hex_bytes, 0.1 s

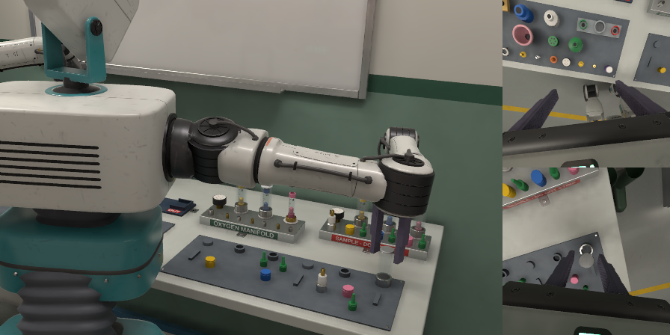R 321 588 1094, 0 100 0, 66 0 -75, 52. L -405 428 1228, 0 100 0, 100 0 -9, 128. Base. Camera 1435, 1 34 94, 100 -3 0

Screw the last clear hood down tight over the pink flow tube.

80880380A800800800984800800800800800800000800800800
